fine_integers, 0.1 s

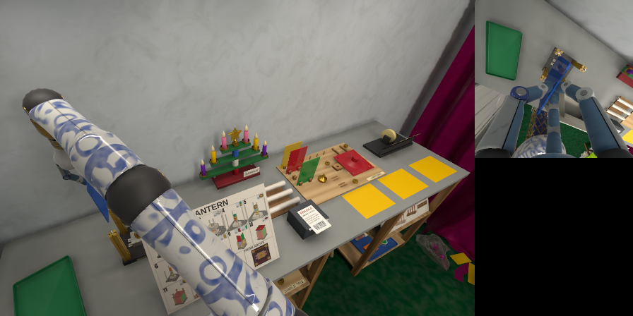R 632 282 372, 14 3 -99, 0 -100 -3, 0, tips 0 -10 147, 6 4 146, -7 4 146. Base. Camera 16 113 858, 68 -34 -65, -45 -89 0
63244,28189,37213,-31030,107,-2113,27,0,-975,14676,608,359,14614,-666,366,14568,0,0,0

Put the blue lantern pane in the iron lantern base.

63220,28130,36110,-31007,248,-1989,0,0,723,13679,-105,-930,13911,48,-740,13947,5,9,1
